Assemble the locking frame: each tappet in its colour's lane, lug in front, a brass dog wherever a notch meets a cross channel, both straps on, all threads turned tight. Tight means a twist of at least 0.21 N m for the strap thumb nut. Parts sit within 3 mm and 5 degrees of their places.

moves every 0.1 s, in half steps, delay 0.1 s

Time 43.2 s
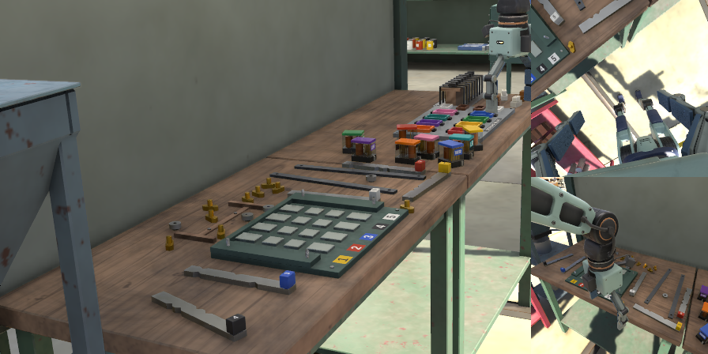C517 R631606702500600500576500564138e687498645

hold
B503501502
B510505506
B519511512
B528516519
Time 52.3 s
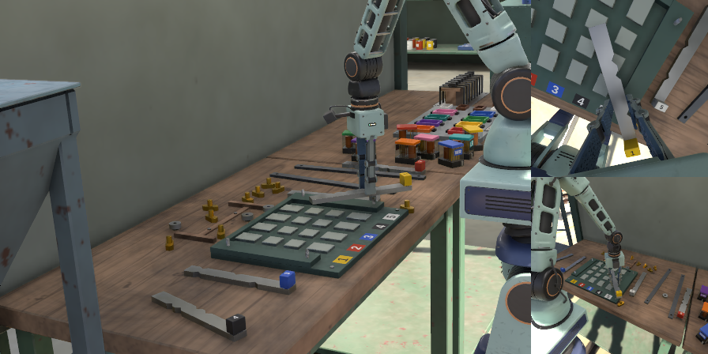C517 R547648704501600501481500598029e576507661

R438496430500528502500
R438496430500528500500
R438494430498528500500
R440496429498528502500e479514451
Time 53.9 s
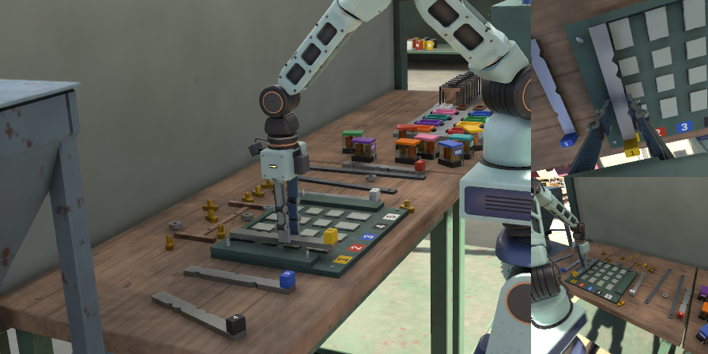C517 R499654650501600500549500587029e557523625

hold
hold
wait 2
R502494502
hold
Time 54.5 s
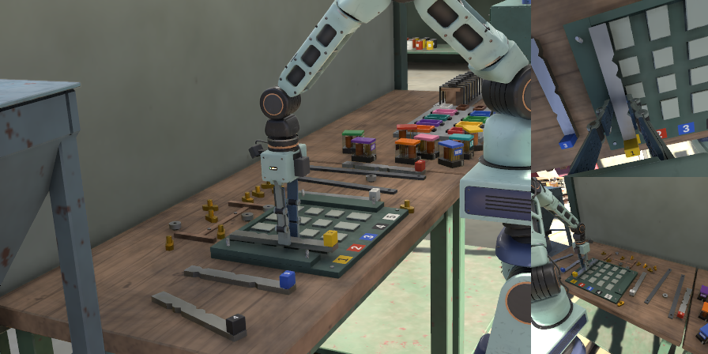C517 R499654650500600500549500587029e557523625

hold
R500494500
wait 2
R498496504502502502500
R496498506
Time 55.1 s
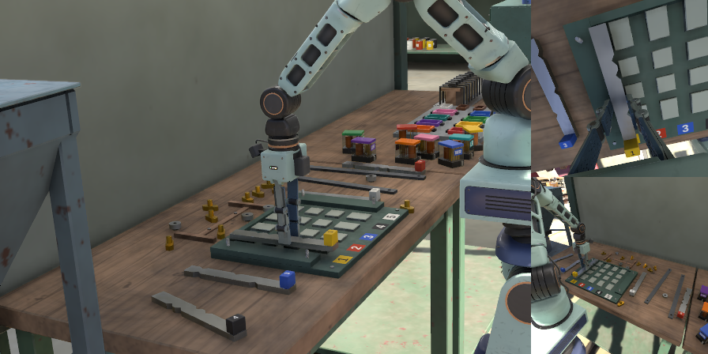C517 R499654651500600500549500587029e557523625

R498502504
R498506502
R500508500
R500506500
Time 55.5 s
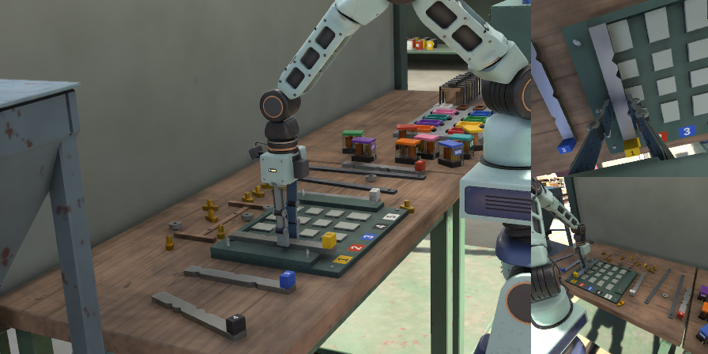C517 R498656652500600501550499587029e556524625

R498502502
R494502502500500502510
R496500500500500500509
R500500500
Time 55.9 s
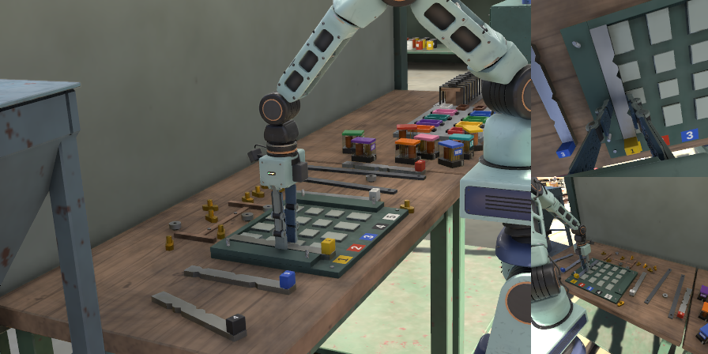C517 R498657652499600501550500587036e555525626

R500502500500500500500
hold
hold
hold
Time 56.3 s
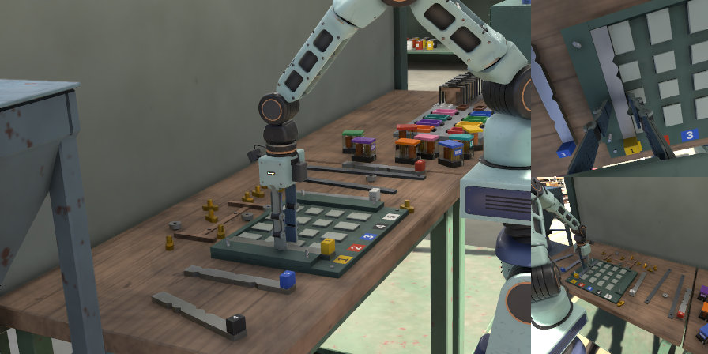C517 R498657652499600501550500587039e555525626

hold
hold
hold
R500502500
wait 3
R498484496e509496489
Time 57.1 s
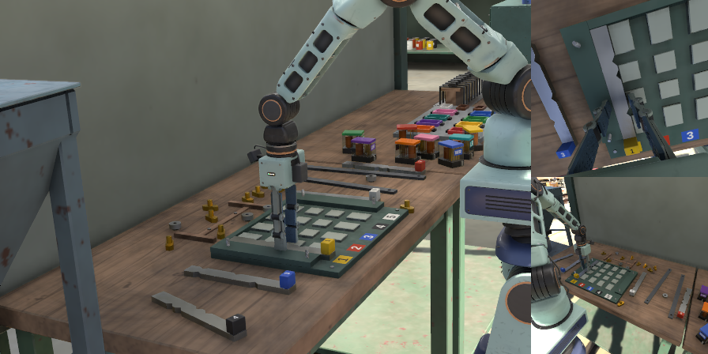C517 R498657652499600501550500587039e555525626

R493468486
R478468459500504500500
R462480434500506500506
R451492417500510498500
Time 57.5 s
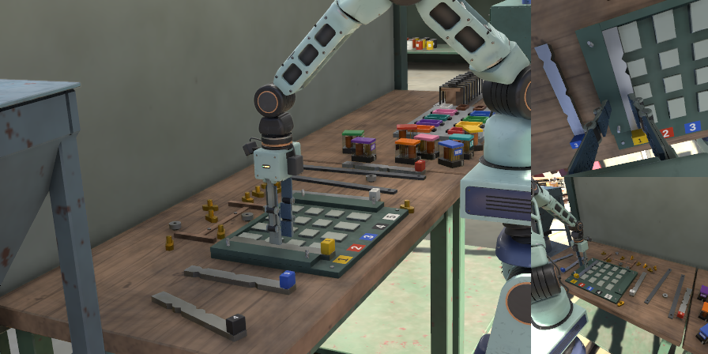C517 R494652646499600501552500586039e557524623

R446498407500512498500
R444500403500514500500
R444500401500514502500e487546451
R444500403500514502500e485550455
